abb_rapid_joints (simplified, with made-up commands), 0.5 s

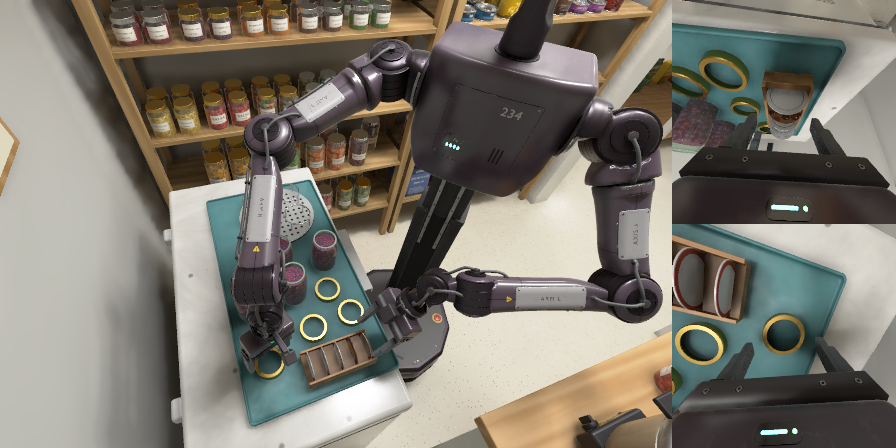R joints 71 33 -96 62 -63 -9 -131, 583 -245 914, 11 0 -99, 92 -37 10, 88. L joints 35 32 -74 105 -27 -47 67, 444 -49 949, 45 -41 -79, 68 74 0, 76. Torso joints 889. Base. Camera 778 -31 1729, -59 -24 -77, -45 89 7
T_ROB_R: MoveAbsJ [71.4,33.1,-96.1,61.9,-62.8,-9.2,-130.6], v10, fine, tool0;
T_ROB_R: g_MoveTo 88.4;
T_ROB_L: MoveAbsJ [34.6,31.7,-73.6,105.0,-26.6,-47.3,66.8], v10, fine, tool0;
T_ROB_L: g_MoveTo 76.4;
Set_torso [889.1];
Set_base [0.0,0.0,0.0];

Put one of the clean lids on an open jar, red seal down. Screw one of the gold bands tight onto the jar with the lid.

T_ROB_R: MoveAbsJ [70.1,20.8,-103.6,40.5,-62.1,2.8,-135.6], v200, fine, tool0;
T_ROB_L: MoveAbsJ [33.9,29.5,-77.4,98.0,-18.8,-43.5,61.3], v100, fine, tool0;
